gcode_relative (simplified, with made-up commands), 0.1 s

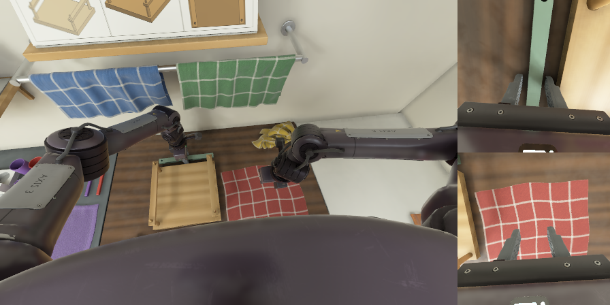R 352 -193 933, 26 1 -97, 0 -100 -1, 44. L 554 129 793, 0 -5 -100, -100 0 0, 37. Base. Head -8 60. Camera 122 -10 1556, 49 -7 -87, -14 -99 0

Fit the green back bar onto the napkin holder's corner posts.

T2 G91 G1 X0.0 Y0.0 Z0.0 A0.0 B0.0 C0.0 S32.2
